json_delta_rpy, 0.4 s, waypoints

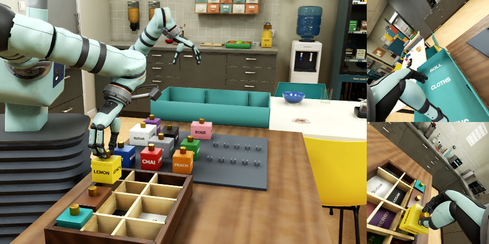R 289 -498 136, 0 0 -100, -64 -76 1, 11, tips 12 27 105, 18 50 104, 4 51 106. L 565 242 240, 0 0 -100, -100 0 0, 81, tips 13 10 103, 18 -89 104, 3 -90 105. Base. Camera 357 -1286 438, 12 95 -28, 99 -12 1

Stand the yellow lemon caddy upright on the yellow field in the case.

{"right": {"position": {"x": -0.3, "y": -1.7, "z": -7.0}, "rotation": {"roll": 2.7, "pitch": -0.5, "yaw": 2.5}, "grip": 0.00, "thumb": {"thumb_x": 0.7, "thumb_y": 13.0, "thumb_z": -3.9}, "index": {"index_x": -0.5, "index_y": -6.6, "index_z": -2.4}, "middle": {"middle_x": 0.2, "middle_y": -6.2, "middle_z": -2.7}}, "left": {"position": {"x": -0.1, "y": -0.1, "z": 0.1}}, "base": {"forward": 0.1, "left": 0.1, "turn_left": 0.0}}
